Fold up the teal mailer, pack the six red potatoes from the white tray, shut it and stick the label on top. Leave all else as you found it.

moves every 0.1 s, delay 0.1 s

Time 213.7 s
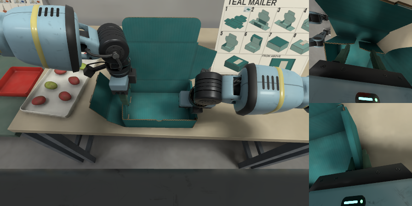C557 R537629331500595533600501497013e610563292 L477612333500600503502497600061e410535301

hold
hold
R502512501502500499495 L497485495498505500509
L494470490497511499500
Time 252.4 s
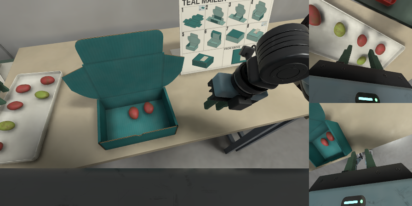C557 R544595309483597515598517502026e627548279 L366612331500600500467500594049e362543255

L494514501500500500504e501501502
L490529501e503504507
L491531501
L495526501
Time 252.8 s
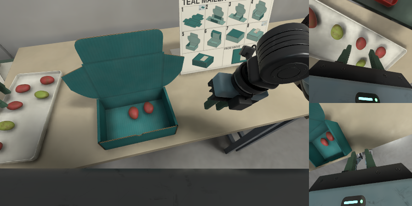C557 R544594310483597515598517502026e627547279 L363620331500600500467500594053e363544257

L498523499
L500519499
L500511500
hold
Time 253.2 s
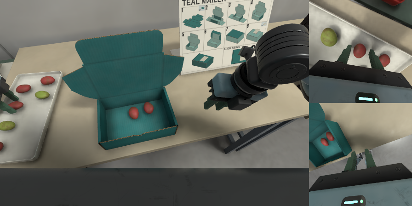C557 R544595310483597515598517502026e627548279 L362630331500600500467500594053e364547259

L500500500
L500500499500500500472
hold
hold
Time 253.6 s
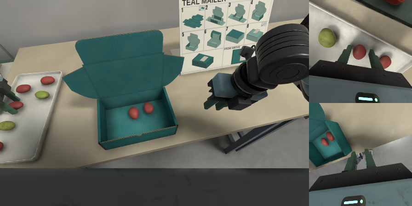C557 R544595310483597515598517502026e627548279 L362630331500600500467500594038e364547259

hold
hold
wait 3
L500478500
L501456500500501500500
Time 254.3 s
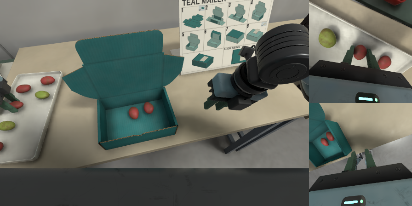C557 R545595309483597515598517502026e628548279 L362626331500600500467500594036e363546258

L504454498500504500500
L508466496500507500500
L513479494500512501500
L517490491500516501500
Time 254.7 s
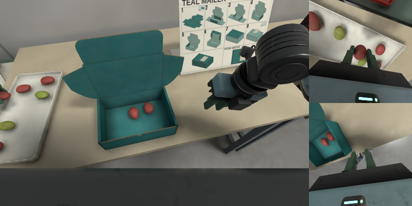C557 R544595310483597515598517502026e627548279 L366611329499600501478499597036e361542253

L520496489501518501500
L520497489501518501500
L520497489501518501500
L520497489500519501500
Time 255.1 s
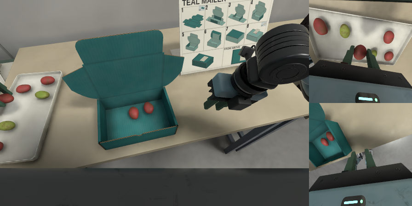C557 R544595310483597515598517502026e627548279 L374609325497600503505497600036e360542248

L520497489500519501500
L520497489501518501500
L520497489501518501500
L521497489500519501500
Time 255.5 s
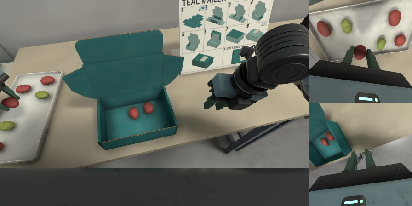C557 R544595310483597515598517502026e627548279 L383608320496600505533496594036e359542245

L520497489500519501500
L520498489501518501500e498497496
L520498489501518501500
L520496489501519502500
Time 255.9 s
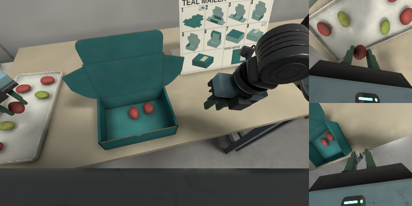C557 R545595309483597515598517502026e627548279 L392606315495600508558496581036e358541243

L520497489500519502500
L521497489500518501500
L521497489501518501500
L520497489501519501500
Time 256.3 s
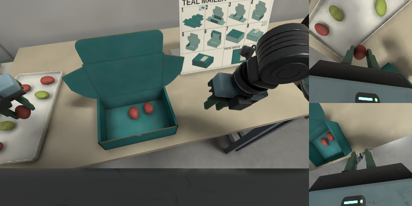C557 R544594309483597515598517502026e627548279 L401605310495599510579498561036e358542242

L520498489500519501500
L522498490500517501500
L525498493501516501500
L528498496501514501500
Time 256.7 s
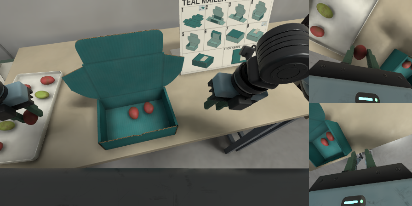C557 R545594309483597515598517502026e627548279 L411604306496599512593499538036e359541245

L532499500500511501500e507493525
L536500504500509500500e512490533
L541500508500507500500e517492540
L545501510500504500500e522494545
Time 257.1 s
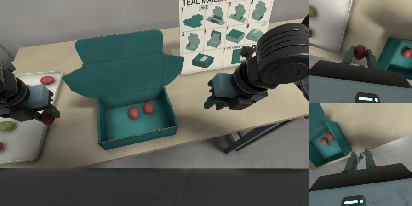C557 R545594309483597515599517502026e627548279 L427604307497599513597500524036e364538259

L548502514
L550502517
L552502517
L552502516e542498543
